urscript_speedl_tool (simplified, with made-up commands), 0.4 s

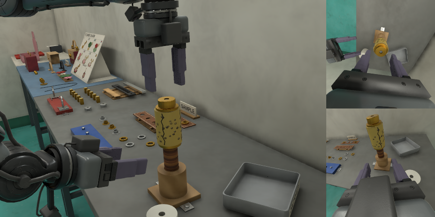R -89 273 510, 65 34 67, 72 0 -70, 64. L -7 148 594, 0 100 0, 86 0 50, 56. Base. Camera 417, -2 33 95, 100 7 0

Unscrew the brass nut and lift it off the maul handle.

right: speedl(in_tool([0.000, -0.001, 0.030, 0.00, 0.00, 0.00]), a=5)
right: rq_move(81)
left: speedl(in_tool([0.005, 0.003, 0.057, 0.00, 0.00, 0.00]), a=5)
left: rq_move(103)
set_base([0.000, 0.000, 0.000])
